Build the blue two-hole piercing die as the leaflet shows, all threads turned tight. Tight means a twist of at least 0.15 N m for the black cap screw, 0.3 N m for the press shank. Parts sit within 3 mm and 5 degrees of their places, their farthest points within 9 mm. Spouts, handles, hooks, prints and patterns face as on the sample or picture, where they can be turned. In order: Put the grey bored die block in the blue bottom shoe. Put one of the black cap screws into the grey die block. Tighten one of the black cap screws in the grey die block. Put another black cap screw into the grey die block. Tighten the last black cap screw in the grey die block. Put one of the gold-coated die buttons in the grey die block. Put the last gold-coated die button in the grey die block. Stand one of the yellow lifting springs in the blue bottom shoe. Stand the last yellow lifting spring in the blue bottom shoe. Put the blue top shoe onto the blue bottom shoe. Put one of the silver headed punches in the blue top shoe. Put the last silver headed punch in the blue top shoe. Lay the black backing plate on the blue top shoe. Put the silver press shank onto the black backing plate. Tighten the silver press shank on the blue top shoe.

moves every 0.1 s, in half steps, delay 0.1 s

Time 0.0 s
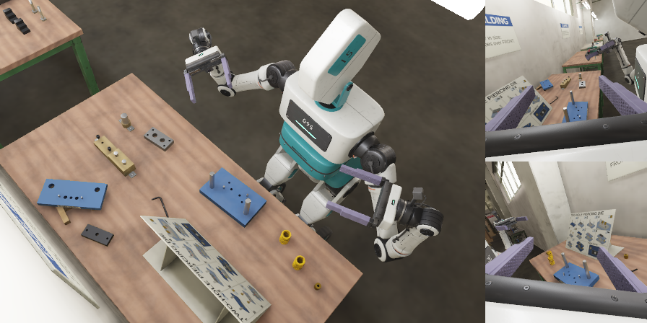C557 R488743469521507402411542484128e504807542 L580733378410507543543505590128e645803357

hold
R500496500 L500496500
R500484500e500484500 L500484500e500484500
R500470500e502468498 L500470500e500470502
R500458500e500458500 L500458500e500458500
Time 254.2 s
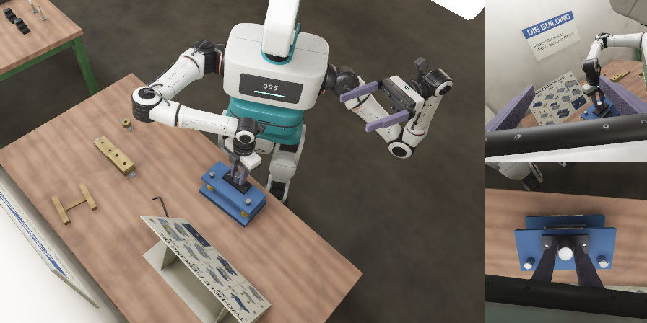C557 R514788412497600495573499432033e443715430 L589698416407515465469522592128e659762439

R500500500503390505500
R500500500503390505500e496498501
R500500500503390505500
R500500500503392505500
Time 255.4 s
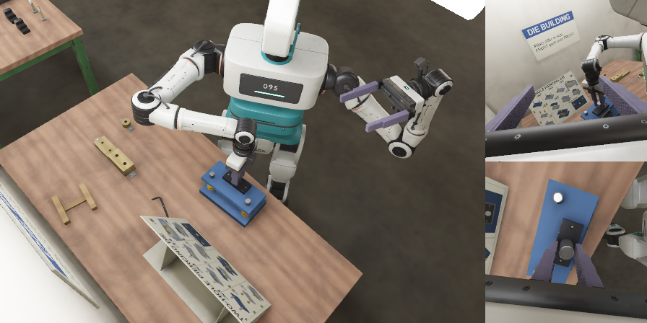C557 R514788412497600496549505587033e442718430 L589698416407515465469522592128e659762439

hold
hold
hold
hold
hold
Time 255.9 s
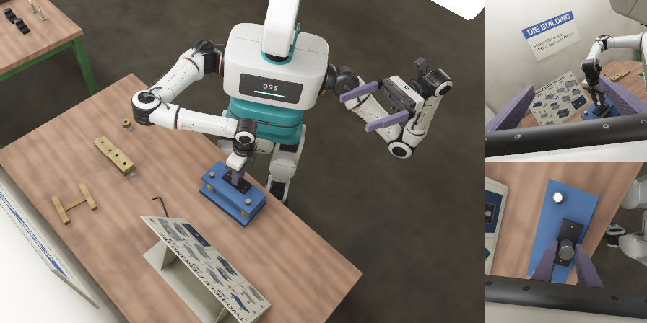C557 R514788412497600496549505587033e442718430 L589698416407515465469522592128e659762439

hold
hold
hold
R500500500498528500500
R500500500498558498500
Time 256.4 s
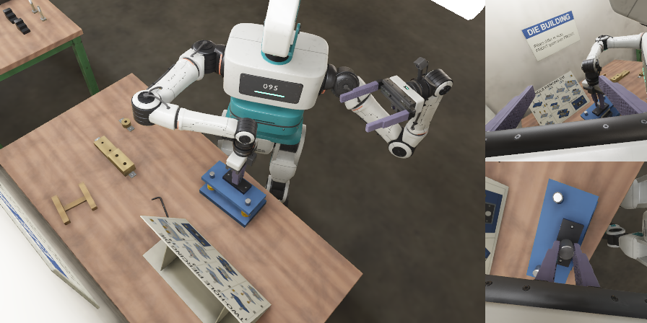C557 R514788412497600496552505585026e442718430 L589698416407515465469522592128e659762439

R500500500496582497500e498490502
R500500500497596495500
R500500500497602495500
R500500500499604496500
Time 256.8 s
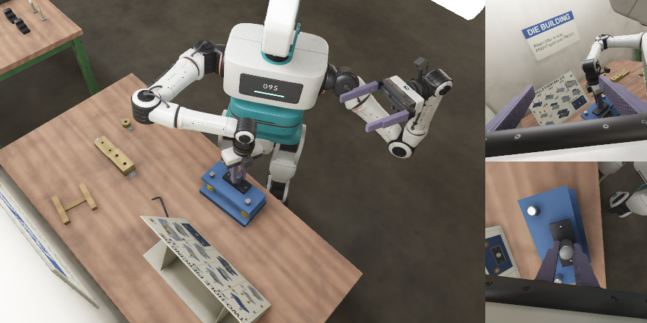C557 R514788412497600495593504537026e442717430 L589698416407515465469522592128e659762439

R502500500499606496500
R502500500499606496500e502488500
R502500500499604496500
R502500500499604496500
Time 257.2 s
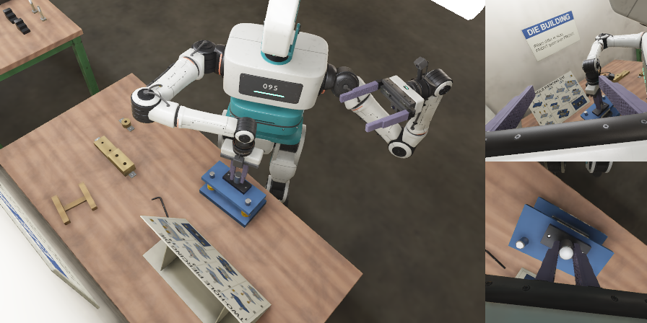C557 R514789412497600495595501468026e442716430 L589697416407515465469522592128e659762439

R502500500499606496500
R502500500499606496500
R504500501499604494500
R504500501499604494500
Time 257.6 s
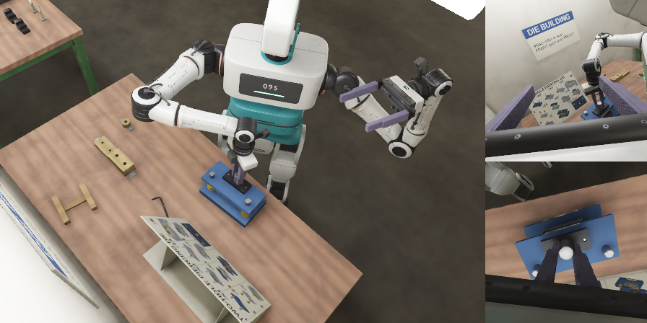C557 R513789412497600495535496406026e442715430 L589697416407515465469522592128e659762439

R504500501499604494500e502490500
R504500499499606494500
R504500499499606494500
R504500499499604494500
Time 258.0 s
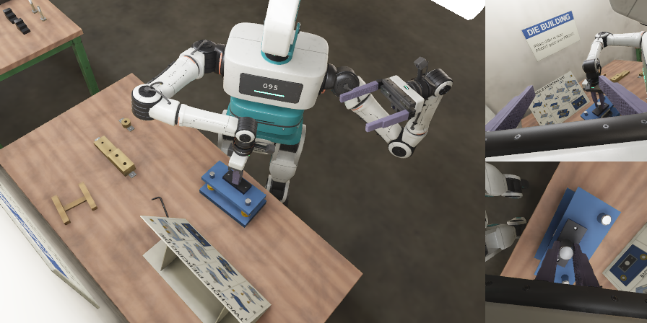C557 R513789412496600495457494410026e443713430 L589697416407515465469522592128e659762439

R504500499499604494500
R502500498499608494500e502488502
R502500498497612493500
R502502498497612493500
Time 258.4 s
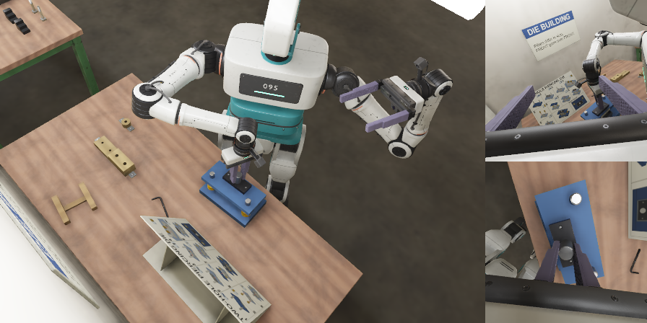C557 R514789412496600495407495465027e443711430 L589698416407515465469522592128e659762439

R502502500497612493500
R502502500497608493500
R502502500499596496500
R502502500499576496500
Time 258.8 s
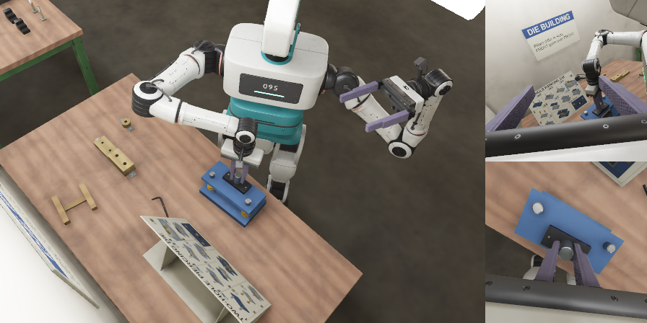C557 R513789412497600495408499539027e444710431 L589698416407515465469522592128e659762439

R502502500498546498500
hold
hold
hold
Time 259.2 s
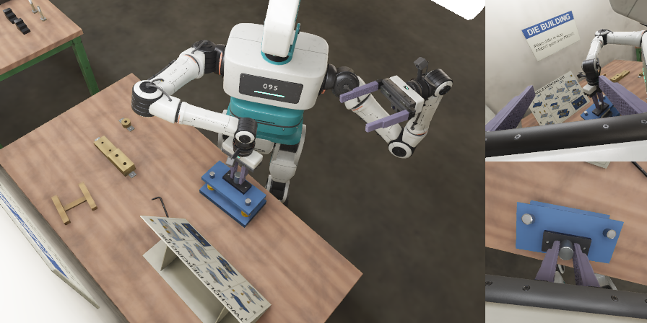C557 R514789412497600496420500561026e443709431 L589698416407515465469522592128e659762439

R500500500500508498510
R500500500500508498509
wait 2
R500498500
R502484500
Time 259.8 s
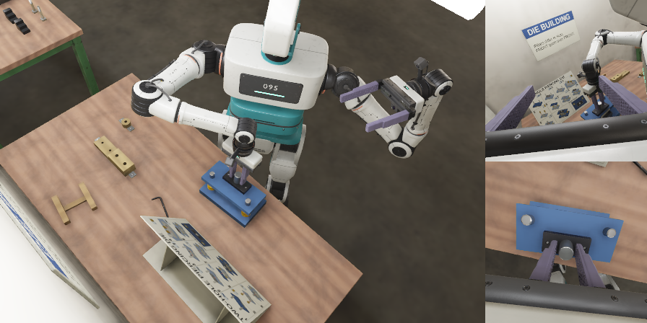C557 R514789412497600496422500563036e443709431 L589698416407515465469522592128e659762439

R502464500
R502436502e500462512
R502412502498500500500
R502402500494500499500
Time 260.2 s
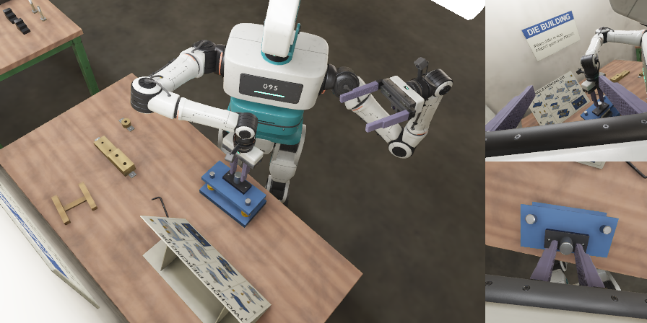C557 R514781412498600496423501563035e443705432 L589698416407515465469522592128e659762439

R502406500492500497540
R500428498494500497540
R500454498496500499540
R500478498498500500540
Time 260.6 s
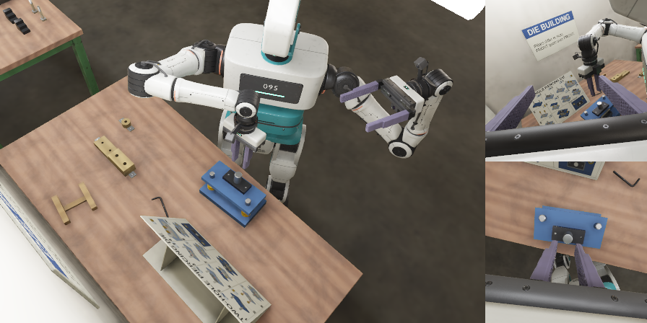C557 R514761412499600491423505563035e442696437 L589697416407515465469522592128e659762439

R500494500500500500540
R500500500500500500540
R500502500500500500540
R500502500500500500540
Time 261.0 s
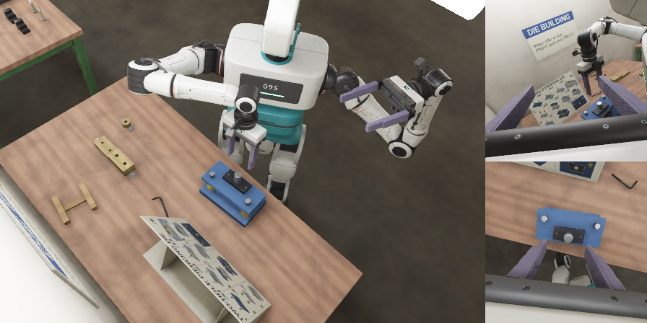C557 R514758412499599490423506563075e442695437 L589698416407515465469522592128e659762439

R500500500500500500536
hold
hold
hold
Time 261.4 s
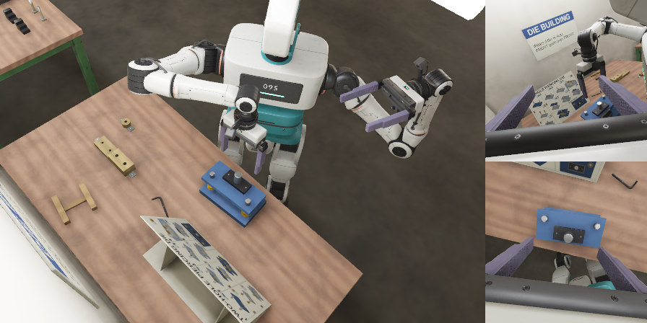C557 R514758412499599490423506563128e442695437 L589698416407515465469522592128e659762439

hold
hold
hold
hold
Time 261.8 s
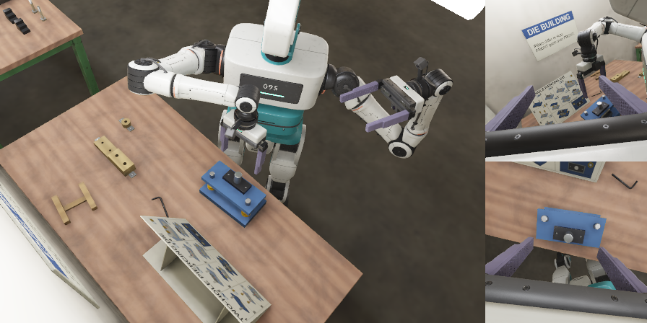C557 R514758412499599490423506563128e442695437 L589698416407515465469522592128e659762439

hold
hold
hold
hold
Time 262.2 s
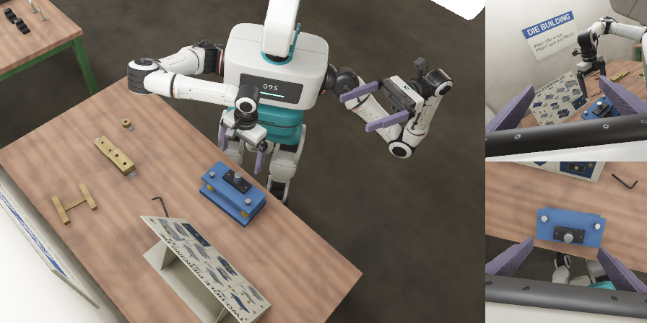C557 R514758412499599490423506563128e442695437 L589698416407515465469522592128e659762439

done
